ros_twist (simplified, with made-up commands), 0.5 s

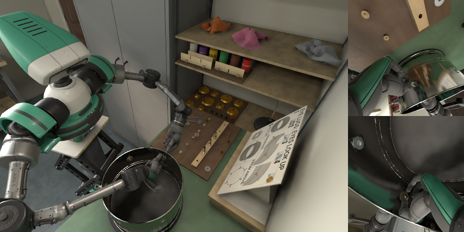R 456 -35 115, 18 98 0, -4 0 -100, 10, tips 17 29 107, 18 65 108, 6 43 73, -10 40 65, -21 39 59. L 466 6 112, -19 -98 0, 2 0 100, 0, tips 15 -38 124, 16 -53 125, 7 -45 63, -10 -43 56, -22 -42 51. Base. Camera 656 -499 833, -22 70 -68, 95 30 0

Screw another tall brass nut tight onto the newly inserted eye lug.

right_twist: {linear: {x: 0.001, y: 0.001, z: -0.006}, angular: {x: -0.18, y: -1.01, z: 0.01}}
right_gripper: {position: 0.010}
right_thumb: {thumb_x: 0.000, thumb_y: 0.000, thumb_z: 0.000}
right_index: {index_x: 0.000, index_y: 0.000, index_z: 0.000}
right_middle: {middle_x: 0.000, middle_y: 0.000, middle_z: 0.000}
right_ring: {ring_x: 0.000, ring_y: 0.000, ring_z: 0.000}
right_little: {little_x: 0.000, little_y: 0.000, little_z: 0.002}
left_twist: {linear: {x: 0.000, y: 0.001, z: 0.001}, angular: {x: 0.34, y: 1.68, z: 0.00}}
left_gripper: {position: 0.000}
left_thumb: {thumb_x: 0.000, thumb_y: 0.000, thumb_z: 0.000}
left_index: {index_x: 0.000, index_y: 0.000, index_z: 0.000}
left_middle: {middle_x: 0.000, middle_y: 0.000, middle_z: 0.000}
left_ring: {ring_x: 0.000, ring_y: -0.002, ring_z: 0.001}
left_little: {little_x: 0.000, little_y: 0.000, little_z: 0.000}
cmd_vel: {linear: {x: 0.000, y: 0.000}, angular: {z: 0.000}}
